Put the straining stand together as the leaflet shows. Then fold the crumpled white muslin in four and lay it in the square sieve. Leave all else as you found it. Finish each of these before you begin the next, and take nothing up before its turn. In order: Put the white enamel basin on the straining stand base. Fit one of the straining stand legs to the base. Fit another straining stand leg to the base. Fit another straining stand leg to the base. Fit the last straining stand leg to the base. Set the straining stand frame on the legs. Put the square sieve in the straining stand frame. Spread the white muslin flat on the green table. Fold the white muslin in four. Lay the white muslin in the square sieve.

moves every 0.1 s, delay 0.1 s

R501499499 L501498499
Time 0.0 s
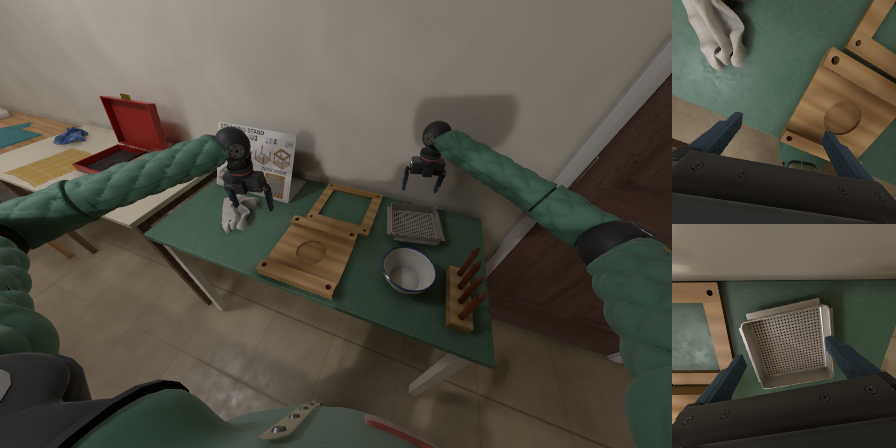C545 R582631431500600500599500485110e647589322 L432621393500600500599500485110e332578318

R502499499
R503499499 B499501500
R504498500 B498503500
R505498501 B497505500
R507498502 B496506500
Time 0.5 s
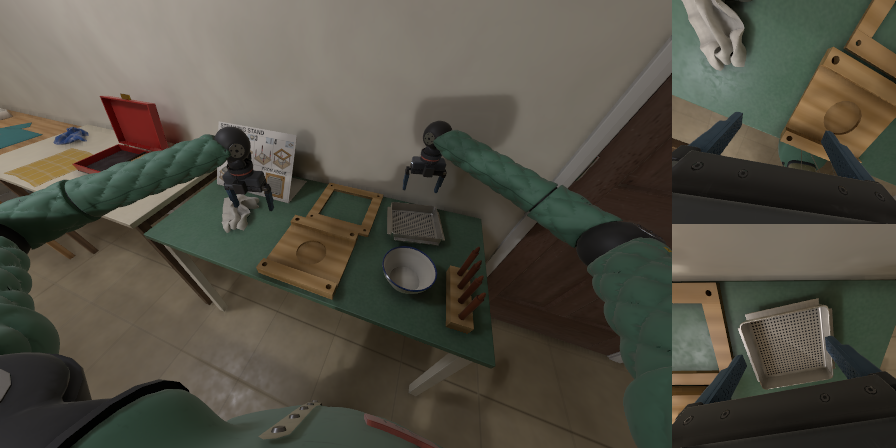C545 R582632431500600500599500485110e646588322 L432621393500600500599500485110e331578317

R509499502 B495508500
R511498503 B494509500
R512499504 B494510500
R513498504 B493511500
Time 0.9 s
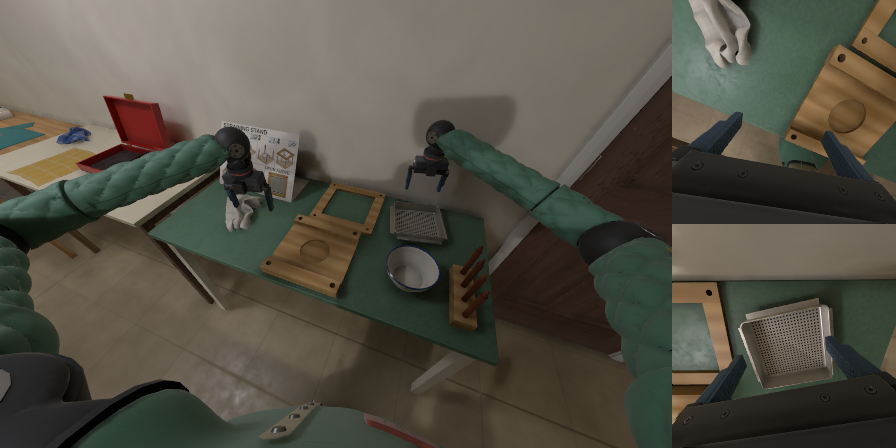C545 R586632433500600500599500485110e647588322 L432621393500600500599500485110e331578317

R515499505 B492513500
R515498505 B491514500
R515498505 B491514500
R516498506 B491514500
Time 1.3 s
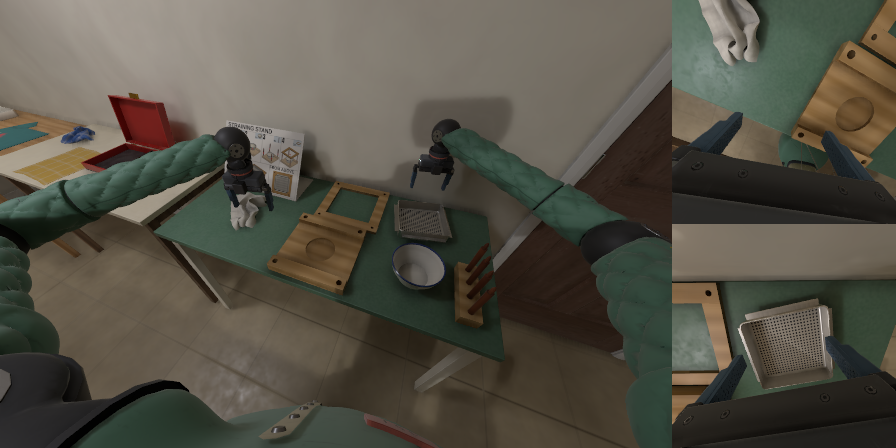C545 R591632435500600500599500485110e648587322 L432621393500600500599500485110e331578317

R516498506 B491514500
R516499506 B491514500
R516499505 B491514500
R517498506 B491514500
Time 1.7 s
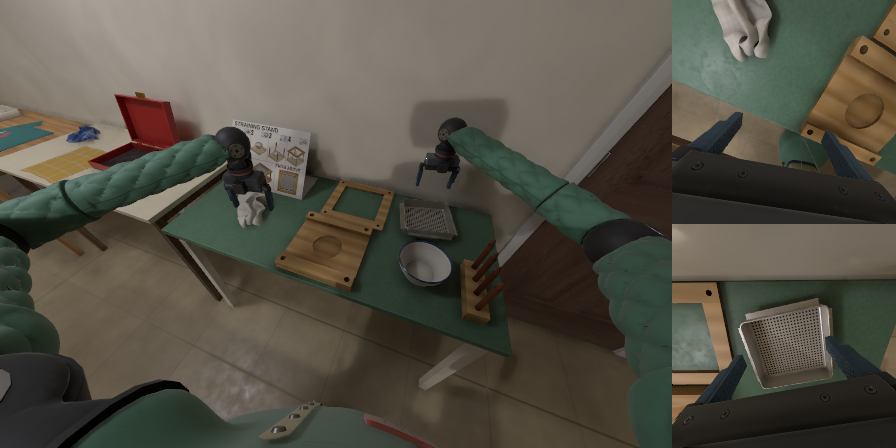C545 R598632438500600500599500485110e648586322 L432621393500600500599500485110e332578318

R515498505 B492514500
R515499505 B492514500
R513499505 B492512500
R513498504 B493511500
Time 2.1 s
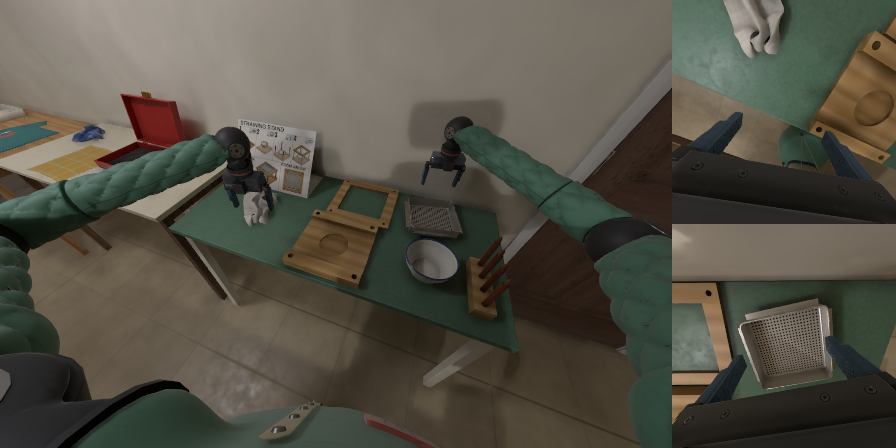C545 R605631441500600500599500485110e648585322 L432621393500600500599500485110e331578317

R512499503 B494510500
R511499503e494496507 B494509500
R508499502 B495508500
R507498501 B496506500
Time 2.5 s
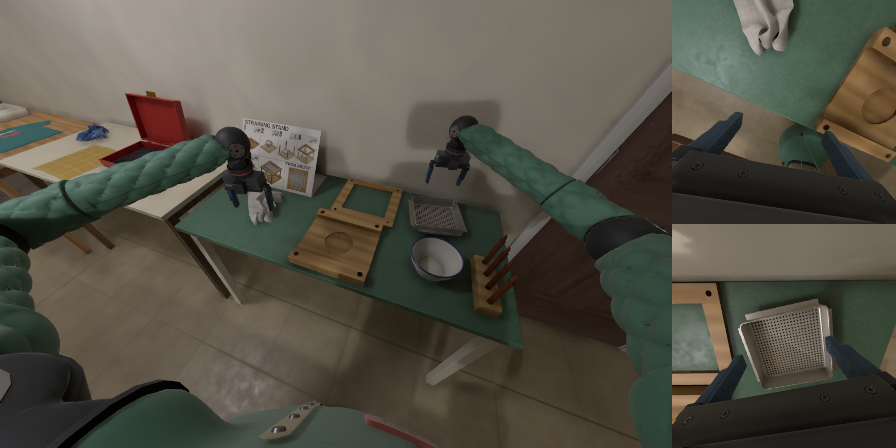C545 R609632443500600500599500485110e649584322 L432621393500600500599500485110e332578318

R505499501 B497505500
R504499501
B499501500
hold
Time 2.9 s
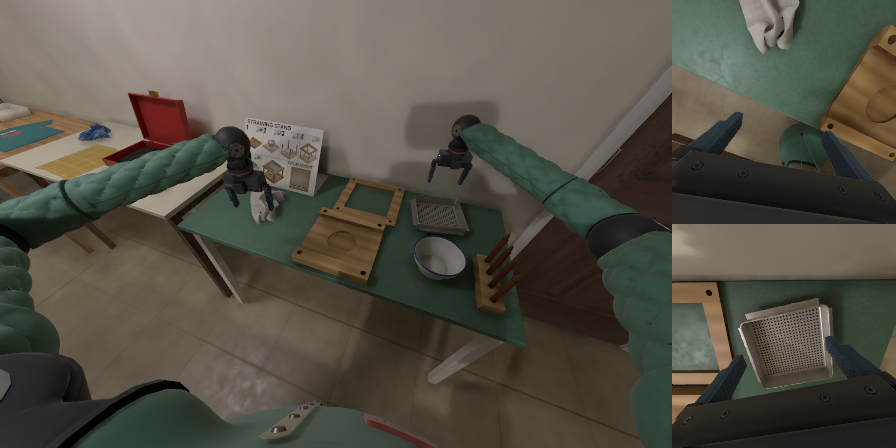C545 R611631444500600500599500485110e649583323 L432620393500600500599500485110e332578318

hold
L500498498
hold
hold
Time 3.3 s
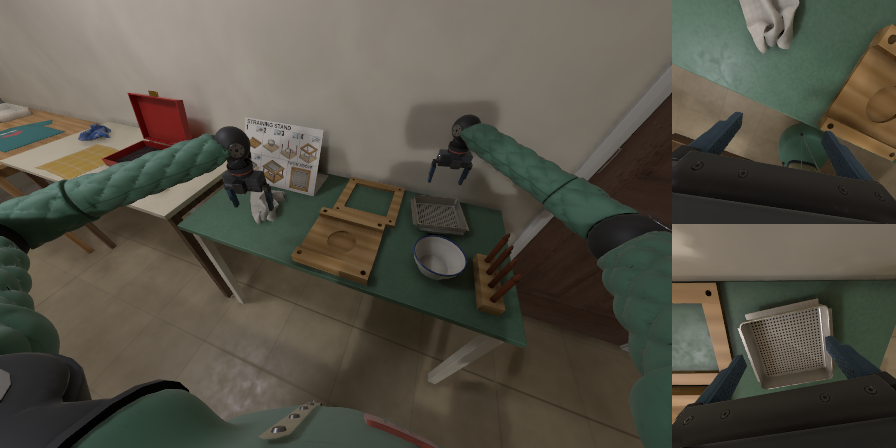C545 R611631444500600500599500485110e649583322 L432621393500600500599500485110e331578317

hold
hold
R500500491500497501460 L496498506500502500460
R499501481500494502460 L489498516500505500460
R498503468499489504460 L480498530500509500460
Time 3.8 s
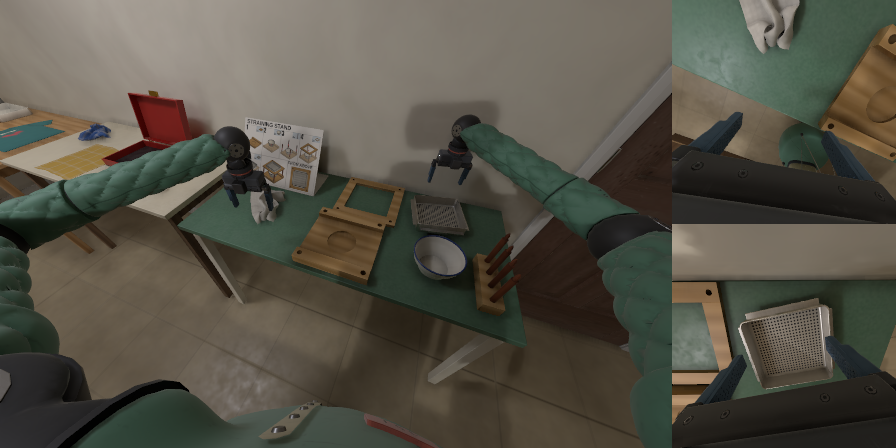C545 R610632442499600500599501488107e651584320 L431621395500600500599500483110e332578317

R497505457499485505460 L473498540500512500500
R496507447498482506476 L467497549501514500460
R495508442498480507500e526509466 L465497553501515501465
R495508439498479507500e526506465 L464498554501516501500
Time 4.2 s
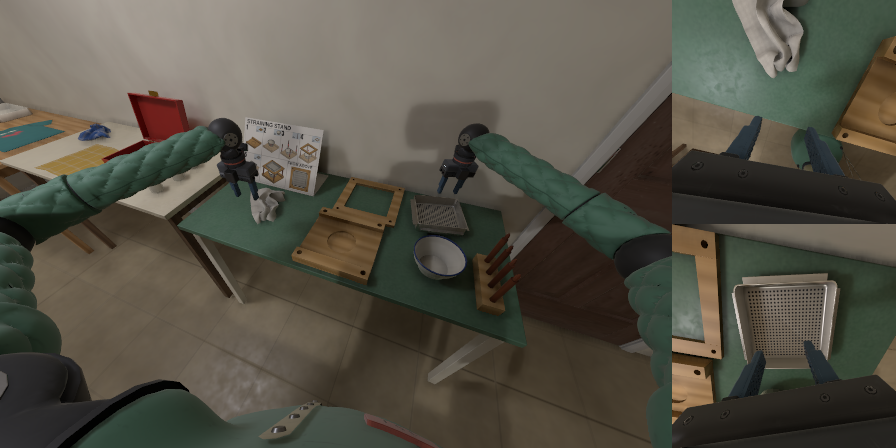C545 R609634427494600498600506506050e659587310 L421620410501600499595499469049e333578319

R496508439498479507500 L464499554501516500500
R495508440497479507500 L464497554501516500500
R495508440497479507500 L464498554501516501500e522498527
R495507443498480507500 L466498551501515501500
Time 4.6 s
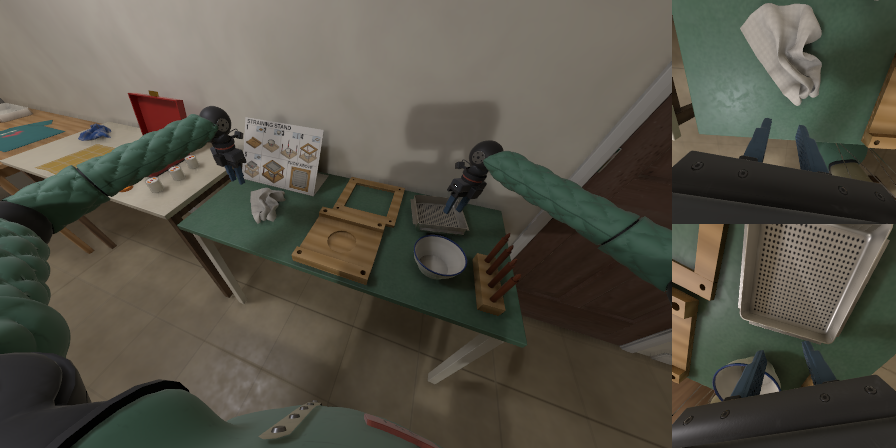C545 R606638400486599492591516538050e673589289 L404620436501600499584499446035e339577329

R497506448498482506500 L468497547501514501500
R498504461498487505500 L475497536501511501500
R499503475499491503500 L484498523501507501500
R499501487499495502500 L492499511
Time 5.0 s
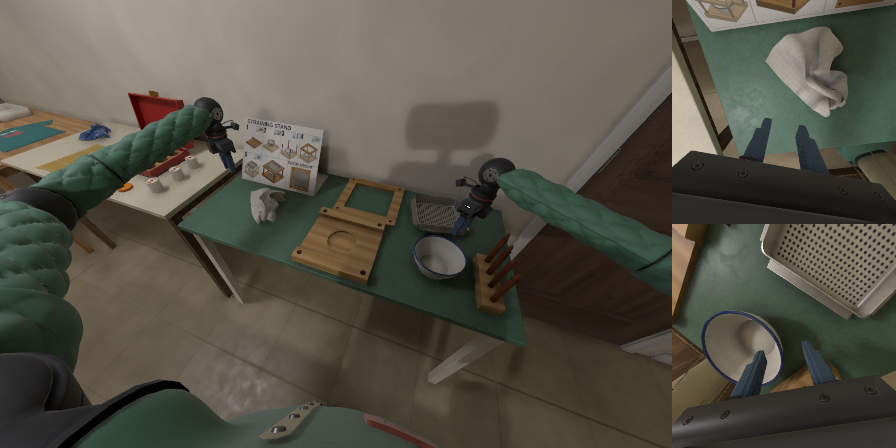C545 R605640383481597487580523556050e678589280 L393620452500600499574499432035e345576335

hold
L500498500
hold
hold
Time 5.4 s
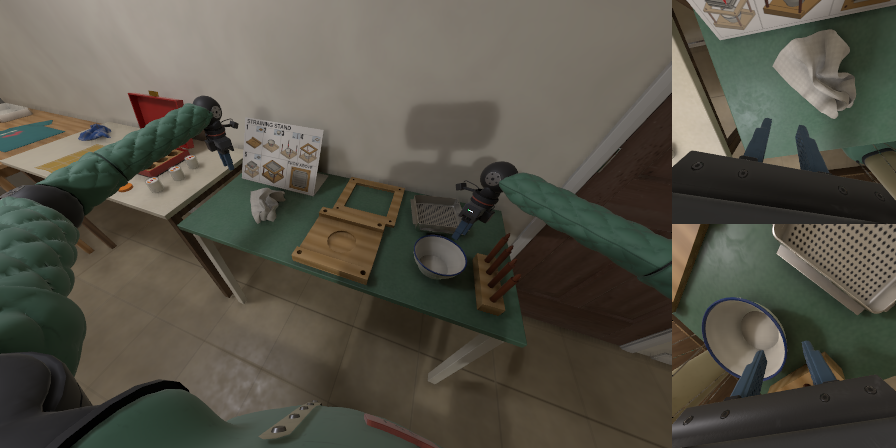C545 R604641379480597485577525559050e679589278 L391620455500600500572500431035e346576336

L501498498
R501498498
hold
R500498498
hold
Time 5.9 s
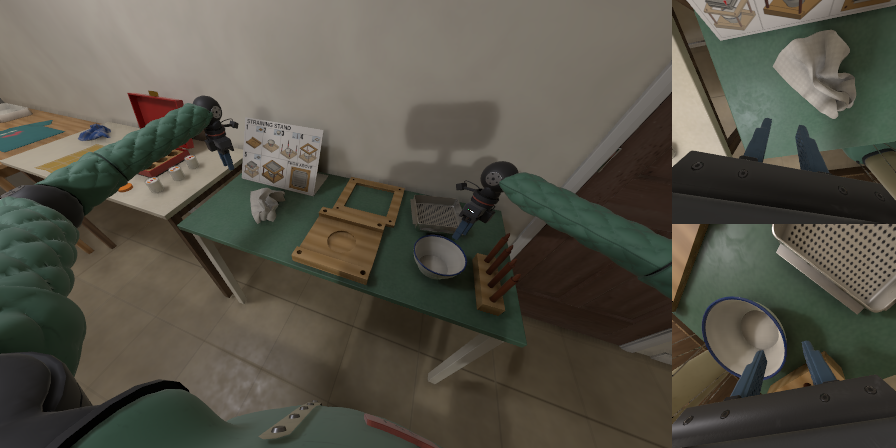C545 R605641379480597485577525559050e679589277 L391620455500600500572500431035e346576336

hold
hold
R500505498
R498513497
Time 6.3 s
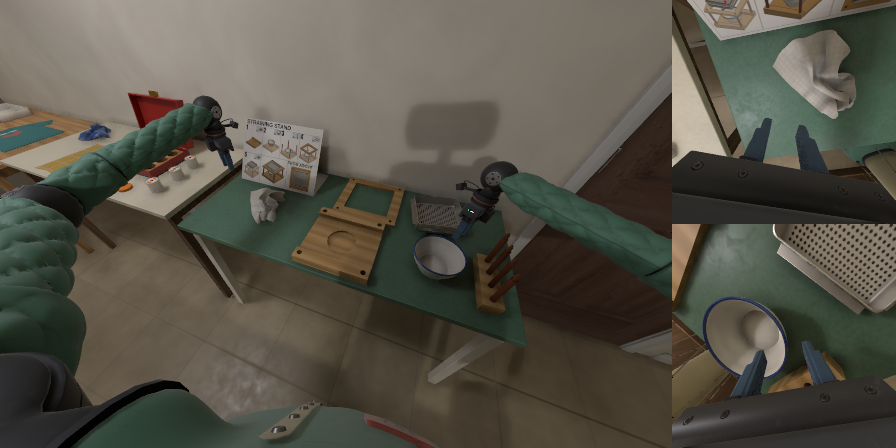C545 R604641379480597485577525559050e679590277 L391620455500600500572500431035e346576336

R496522496e495508504
R494526496
R495524496
R496518496
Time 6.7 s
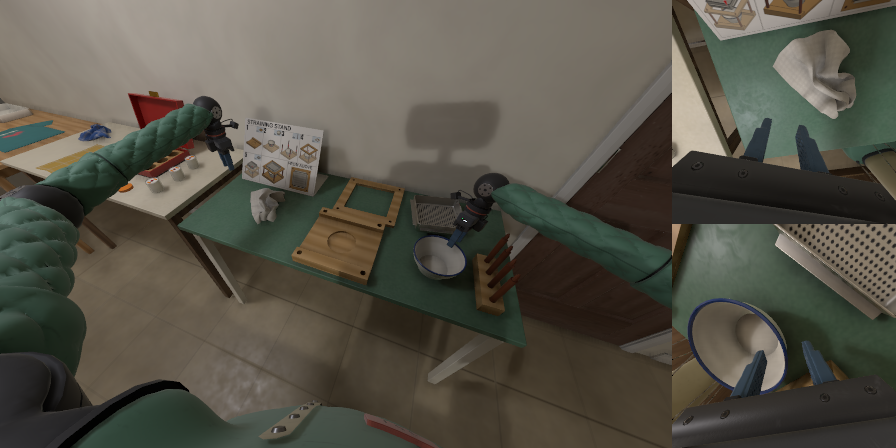C545 R602651378480597485577525559050e678592277 L391620455500600500572500431035e346576336

R499509498
hold
hold
R500498498500501500460
R500498499500501500460
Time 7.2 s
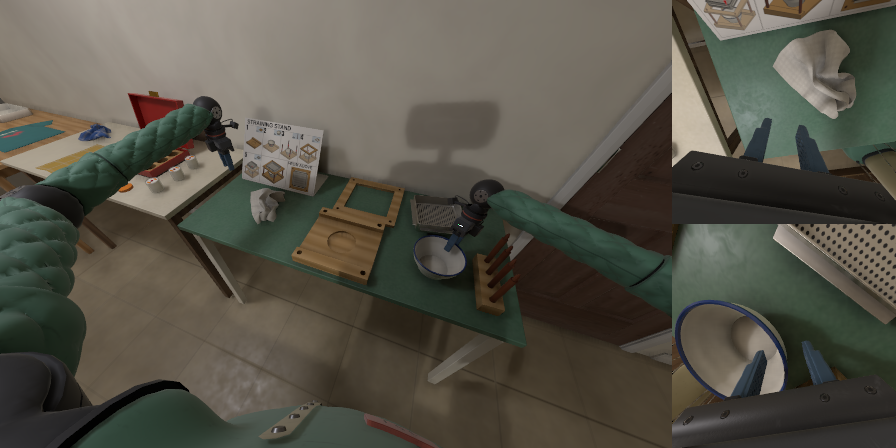C545 R602654378480597485577525559050e678594277 L391620455500600500572500431035e346576336

R500499499500500500460
hold
R501499499501500500473
hold
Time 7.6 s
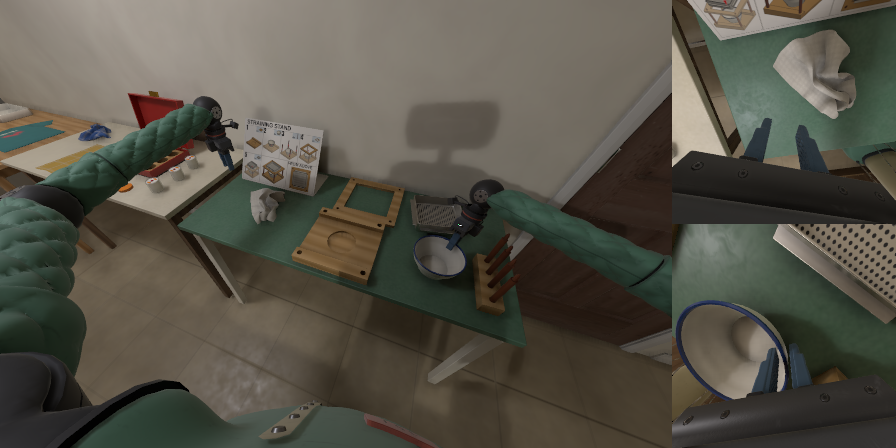C545 R602654378480597485577525559010e678594277 L391620455500600500572500431035e346576336

R501498499500500500500
R500499499
hold
hold
R500490499
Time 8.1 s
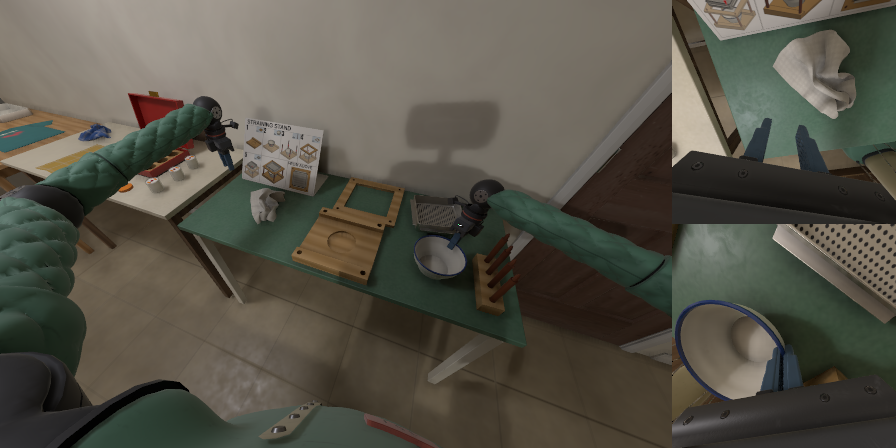C545 R602654378481597485577524559002e678594277 L391620455500600500572500431035e346576336

R498480499
R488470503
R475468507
R460477513
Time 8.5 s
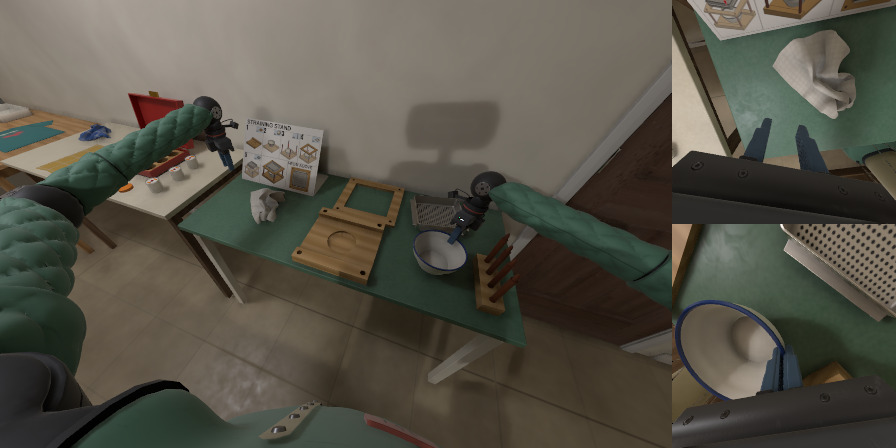C545 R597645379481597485577524559002e677592281 L391620455500600500572500431035e346576336

R449487517e474510542
R446494517e470512544
R445495517e467512544
R446495516e465512542
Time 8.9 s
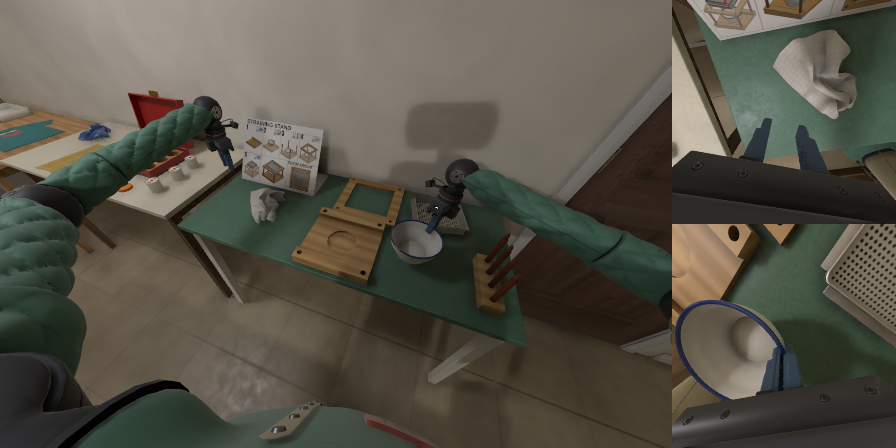C545 R578641385481597485577524559002e669595292 L391620455500600500572500431035e346576336

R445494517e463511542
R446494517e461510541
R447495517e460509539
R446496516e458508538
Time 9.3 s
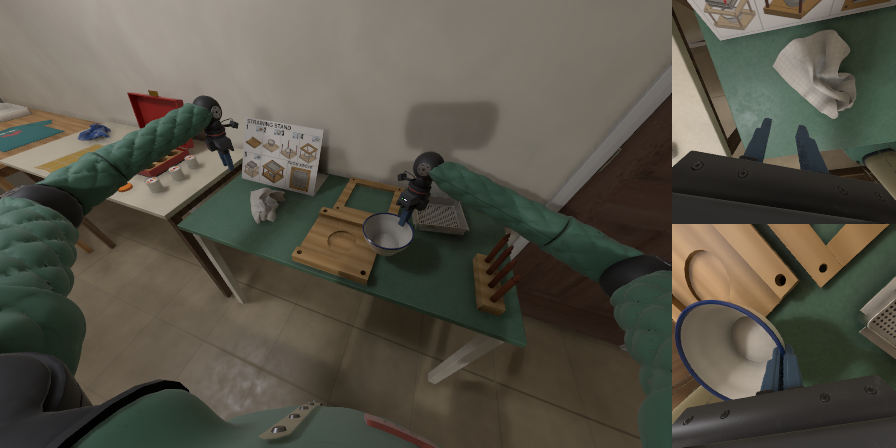C545 R556640393481597485577524559002e656598308 L391620455500600500572500431035e346576336

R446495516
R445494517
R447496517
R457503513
